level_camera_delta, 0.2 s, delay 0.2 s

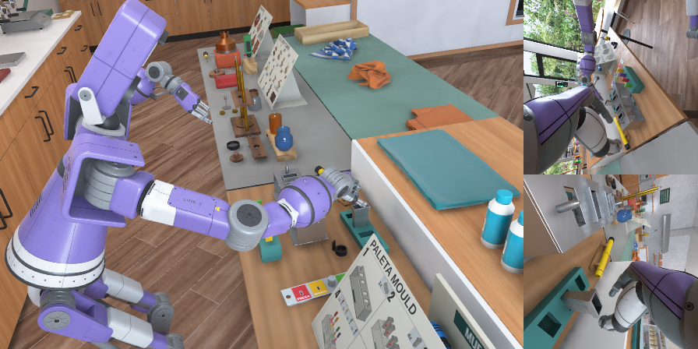R 234 802 1114, 68 72 16, -23 0 97, 24, tips 14 20 124, 15 74 126, 6 44 74, -10 41 66. L -241 633 1411, 59 77 25, -38 0 92, 20, tips 15 -23 124, 15 -71 125, 7 -43 74, -10 -40 66. Base. Camera 926, -4 53 85, 100 8 0

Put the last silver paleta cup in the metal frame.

R500524500500500500501t500501501i500500500m500500501r500500500 L500500500500500500499t500500500i500500500m500500500r500500500 B500500500
